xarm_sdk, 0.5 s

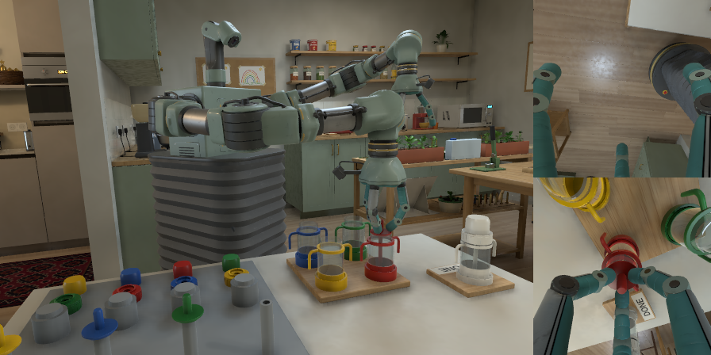R 607 -110 134, -1 0 -100, 6 100 0, 18, tips 0 -18 147, 15 8 147, -15 9 147. L 526 340 336, 0 0 -100, 0 -100 0, 142, tips 0 82 147, 71 -41 147, -71 -41 147. Base. Camera 858 -842 373, -60 78 -17, 80 60 -4
right.set_servo_cartesian([607.1, -109.8, 133.6, 179.9, -0.3, 176.7])
right.set_gripper_position(109)
right.move_thumb(0.0, -17.6, 146.7)
right.move_index(14.7, 8.4, 146.6)
right.move_middle(-14.6, 8.5, 146.6)
left.set_servo_cartesian([526.1, 340.1, 335.9, 179.9, 0.1, 0.0])
left.set_gripper_position(850)
left.move_thumb(0.0, 82.0, 146.6)
left.move_index(71.1, -41.0, 146.5)
left.move_middle(-71.1, -41.0, 146.5)
base.move(0.0, 0.0, 0.0)

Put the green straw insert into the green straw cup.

right.set_servo_cartesian([606.7, -114.4, 155.2, 179.9, -0.3, 176.7])
right.set_gripper_position(118)
right.move_thumb(0.0, -17.8, 146.8)
right.move_index(14.8, 8.6, 146.5)
right.move_middle(-15.7, 9.0, 146.7)
left.set_servo_cartesian([526.1, 340.0, 336.0, 180.0, 0.0, 0.0])
